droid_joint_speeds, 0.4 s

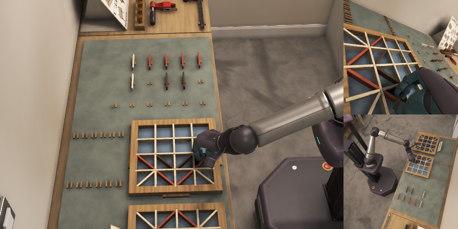R joints -70 42 -53 91 -8 49 80, 553 187 40, 4 -3 -100, 68 -73 5, 10, tips 15 35 124, 24 59 125, 6 59 124, -10 43 56, -22 42 51. Torso joints 570. Base. Camera 658 1020 1254, -1 -64 -77, -100 3 -2

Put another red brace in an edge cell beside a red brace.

[0.06, -0.16, -0.03, 0.02, -0.07, -0.02, -0.18, 0.87, 0.000, 0.000, 0.000, 0.000, 0.002, 0.000, 0.000, -0.001, 0.002, 0.000, -0.003, 0.011, -0.002, -0.003, 0.011, 0.000, 0.000, 0.000, 0.000]
